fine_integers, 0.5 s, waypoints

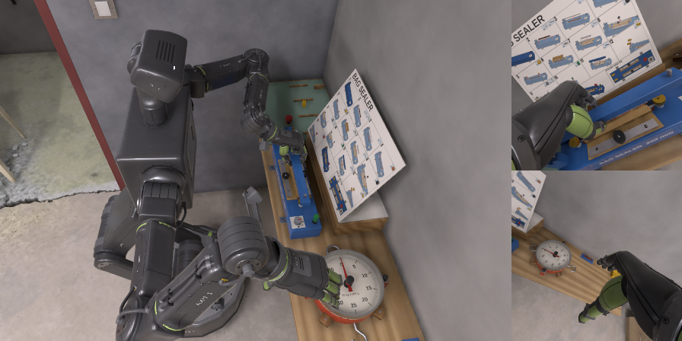R 343 -478 428, 0 0 -100, 100 0 0, 96, tips 15 -12 123, 21 106 124, 4 106 125, -13 107 122, -28 104 102. L 435 61 131, 24 -14 -96, -97 -8 -23, 14, tips 15 -26 124, 15 -65 125, 7 -45 63, -10 -42 56, -22 -41 51. Base. Camera 233 -730 1095, 5 62 -79, 100 -5 3
34291,-47815,42800,22188,22233,-16,9600,1496,-1204,12306,2111,10565,12424,395,10633,12532,-1254,10668,12163,-2815,10436,10223,43469,6094,13083,-22256,20898,-4249,1407,1465,-2598,12419,1502,-6506,12484,672,-4506,6251,-1045,-4237,5615,-2178,-4133,5107,0,0,0

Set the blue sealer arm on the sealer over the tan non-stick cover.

34286,-47878,42777,22209,22224,15,9600,1492,-1200,12307,2112,10562,12425,393,10631,12533,-1256,10666,12164,-2816,10434,10224,43371,5993,12868,-22240,20889,-4268,0,1814,-6085,11030,2103,-3481,11183,669,-4411,6331,-1067,-4263,5581,-2135,-4130,5106,3,-11,0
